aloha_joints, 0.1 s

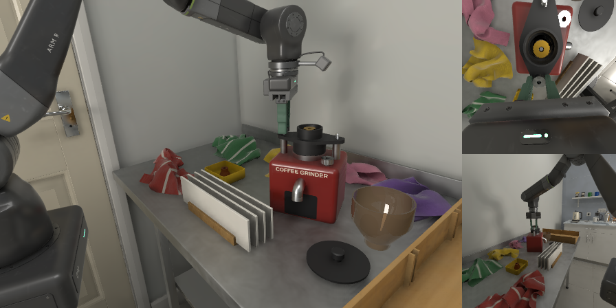R joints -9 45 64 0 71 50, 656 24 206, -1 0 -100, -66 -75 0, 25. Torso joints 460. Base. Camera 306 -564 396, 31 88 -35, 93 -36 -7
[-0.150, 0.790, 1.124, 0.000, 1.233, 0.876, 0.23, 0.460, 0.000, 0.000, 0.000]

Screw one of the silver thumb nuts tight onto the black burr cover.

[-0.148, 0.787, 1.131, 0.003, 1.221, 1.388, 0.14, 0.460, 0.000, 0.000, 0.000]
